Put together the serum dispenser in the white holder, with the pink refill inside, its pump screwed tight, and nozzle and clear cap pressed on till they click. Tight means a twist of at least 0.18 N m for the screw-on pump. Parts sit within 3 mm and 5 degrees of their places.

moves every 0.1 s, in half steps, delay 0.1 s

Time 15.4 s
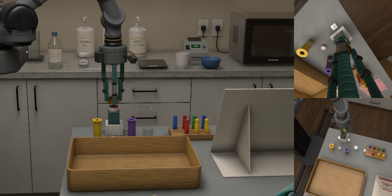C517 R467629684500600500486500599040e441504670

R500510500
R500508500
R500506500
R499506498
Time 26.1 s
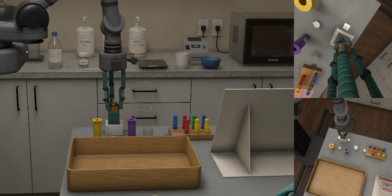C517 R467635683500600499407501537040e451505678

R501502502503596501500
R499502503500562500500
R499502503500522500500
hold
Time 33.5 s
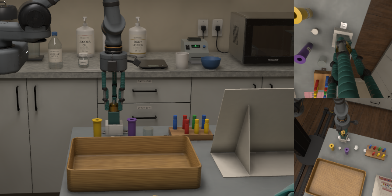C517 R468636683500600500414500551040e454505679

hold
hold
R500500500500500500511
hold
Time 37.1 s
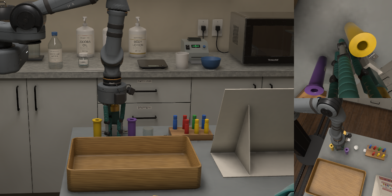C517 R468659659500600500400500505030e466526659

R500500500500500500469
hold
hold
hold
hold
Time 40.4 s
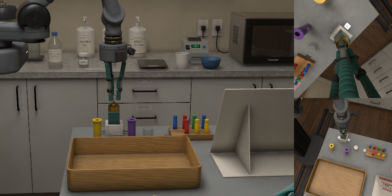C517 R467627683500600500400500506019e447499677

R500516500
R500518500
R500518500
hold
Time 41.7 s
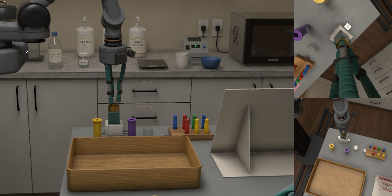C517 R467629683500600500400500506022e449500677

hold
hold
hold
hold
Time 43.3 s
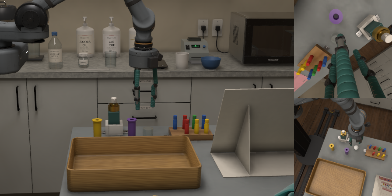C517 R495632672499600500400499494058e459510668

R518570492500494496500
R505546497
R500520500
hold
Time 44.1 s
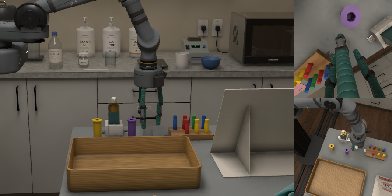C517 R499648670500600500400500491058e467524667

R503538501
R500520500
hold
hold
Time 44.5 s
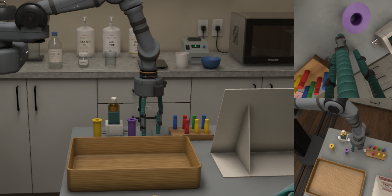C517 R499655670500600500400500491058e470530667

hold
R500500500500500500460
R500500500500500500460
R500500500500500500460
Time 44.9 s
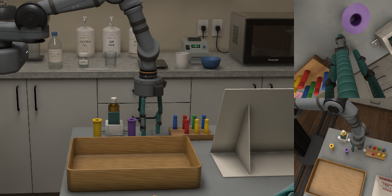C517 R499655670500600500400500491053e470530667

R500500500500500500460
R500500500500500500460
R500500500500498500490
R500500500500498500490
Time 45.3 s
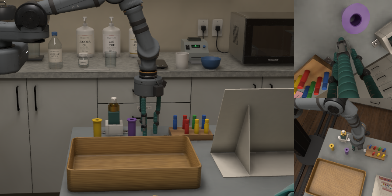C517 R499655670500600500400500491037e470530667

R500500500500500500490
R500496500
R500472500
R500444500
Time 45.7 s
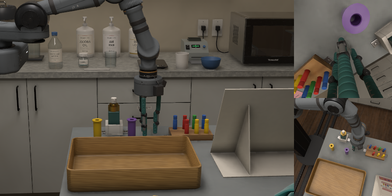C517 R499654670500600500400500490037e470530667

R495416503
R485402506
R467402514
R447412523
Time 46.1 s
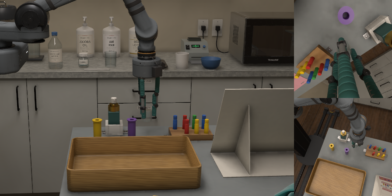C517 R497635671501600500400501490037e463516667

R426428532
R413444538
R408454541
R411464537500500504500
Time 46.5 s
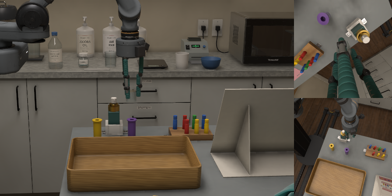C517 R481620678502600500400502490037e449500671

R427486530
R452508520
R478512510
hold
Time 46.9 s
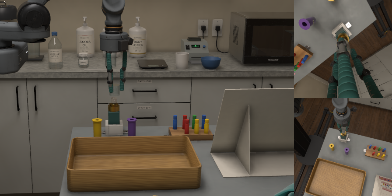C517 R468618683500600500400500490037e440493675

R498500501
hold
hold
hold
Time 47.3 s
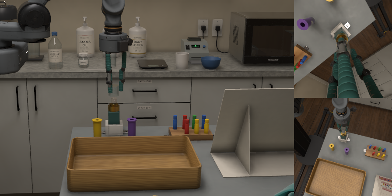C517 R467619683500600500400500490037e441493675

R500506500
R498512501
R498520501
R500526500
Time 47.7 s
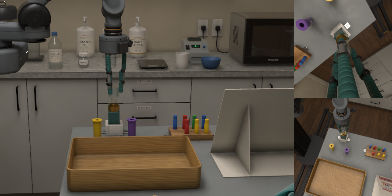C517 R467620683500600500400500490037e442494676

R500526500
R500524500
R500520500
R500518500
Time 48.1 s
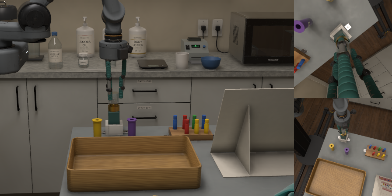C517 R467626683500600500400500490037e446497677

R500516500
R500514500
R500512500
R500514500
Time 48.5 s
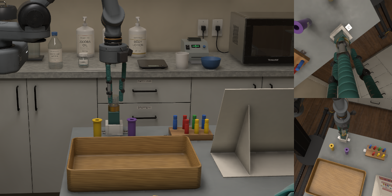C517 R467628683500600500400500490037e448499678

hold
hold
R500508500
R500504500
R500502500
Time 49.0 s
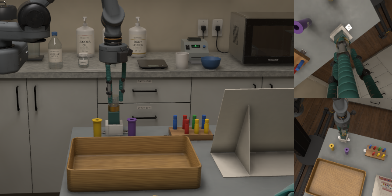C517 R467628683500600500400500490037e448499678

hold
hold
R500502500500500500525
hold
hold
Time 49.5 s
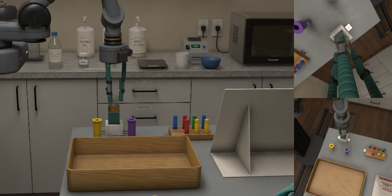C517 R467628683500600500400500490040e448499678

R500500500
hold
hold
R500486500
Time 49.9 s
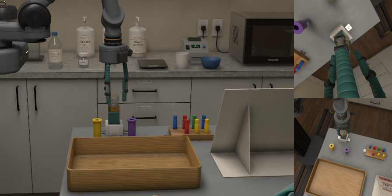C517 R467628683500600500400500490062e448499678

R500462500e468478484
R500436500
R499416498
R500418500
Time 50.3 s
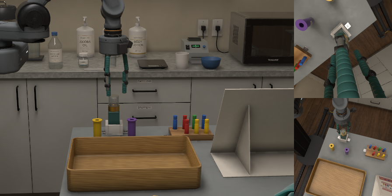C517 R467618683500600500400500491062e442495675

R501434502
R502458499
R502484499
R500498500
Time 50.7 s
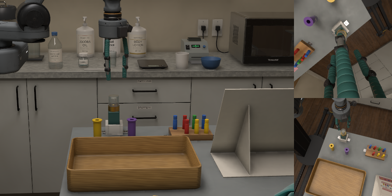C517 R467606683501600500400501490062e431488672

hold
hold
hold
hold
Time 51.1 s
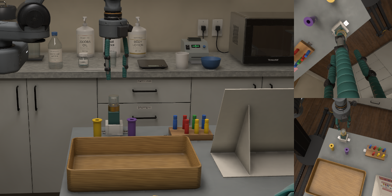C517 R467606683500600500400500490062e431488672

hold
hold
hold
hold
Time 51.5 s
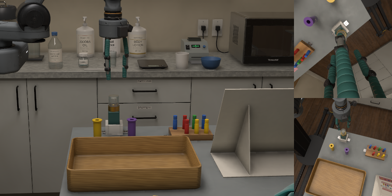C517 R467606683500600500400500490062e431488672

hold
hold
hold
hold
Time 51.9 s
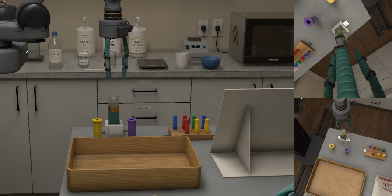C517 R467606683500600500400500490062e431488672

done
